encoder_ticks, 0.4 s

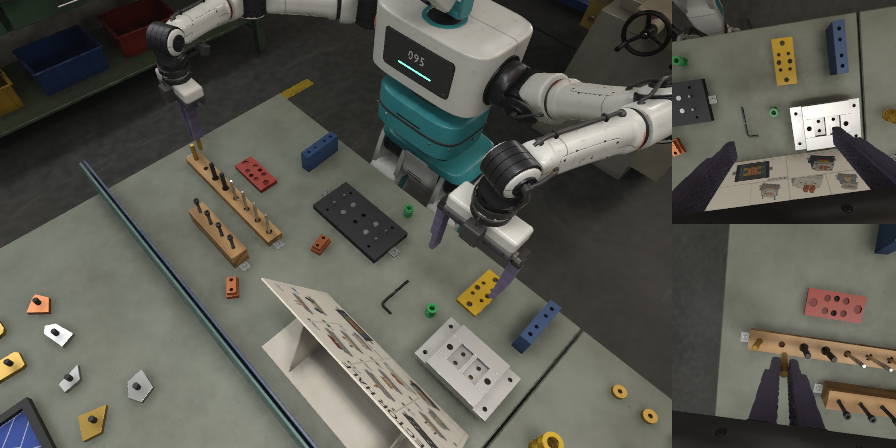R joints 96 42 -85 66 91 -100 23, 571 -335 161, 1 0 -100, 0 100 0, 11. L joints -24 128 31 92 124 -90 20, 435 393 261, 0 0 -100, 0 100 0, 128. Torso joints 364. Base. Camera 893 542 983, -39 -42 -82, -74 67 1
3145,2531,1077,2796,3080,913,2315,11,1771,3500,2397,3098,3456,1029,2277,128,364,0,0,2048

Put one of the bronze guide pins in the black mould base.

3153,2516,1079,2964,3113,912,2500,0,1773,3501,2398,3096,3458,1027,2276,128,362,0,0,2048
